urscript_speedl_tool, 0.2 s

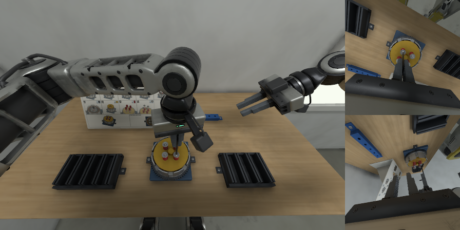R 230 261 270, -77 64 0, 0 0 -100, 22. L 12 295 170, 0 100 0, -98 0 -21, 4. Base. Head 0 47. Camera 1312, 0 73 68, 100 0 0

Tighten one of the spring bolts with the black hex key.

speedl(in_tool([0.000, 0.000, 0.000, 0.00, 0.00, 0.00]), a=5) # right
rq_move(203) # right
speedl(in_tool([0.001, -0.006, 0.000, 0.01, 0.00, 0.95]), a=5) # left
rq_move(254) # left
set_base([0.000, 0.000, 0.00])
set_head([0.00, 0.00])
